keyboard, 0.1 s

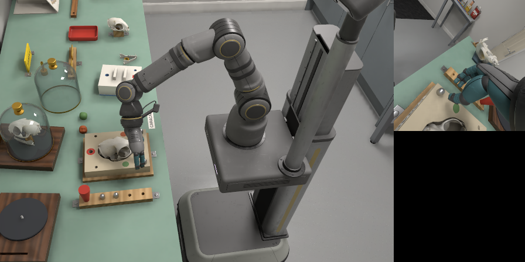R -100 998 742, 0 100 0, 17 0 -99, 25, tips 13 20 105, 20 58 105, 6 58 106. Base. Camera 1079, 6 75 66, 100 -8 0

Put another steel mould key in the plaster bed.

> a12 f1 s17 x1
